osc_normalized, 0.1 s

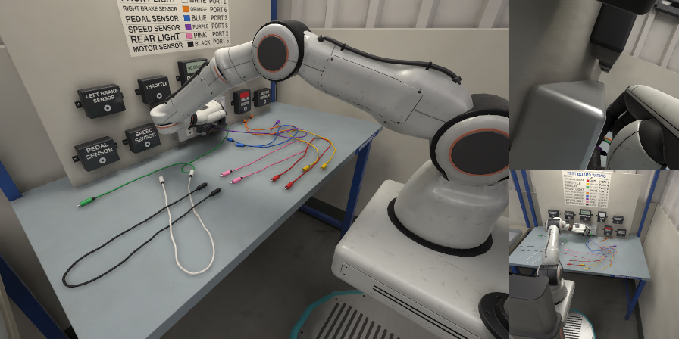R 847 -107 49, 31 -51 -80, -2 -84 54, 0, tips 24 52 154, 26 78 157, 9 64 89, -14 61 79, -31 60 72. Base. Camera 85 503 422, 57 -64 -52, -76 -65 -2

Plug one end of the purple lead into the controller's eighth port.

[0.010, 0.000, -0.001, -0.001, -0.006, -0.008, 1.00, 0.000, 0.000, 0.000, 0.000, 0.000, 0.000, 0.000, 0.000, 0.000, 0.000, 0.000, 0.000, 0.000, 0.000, 0.000, 0.000, 0.000, 0.000]
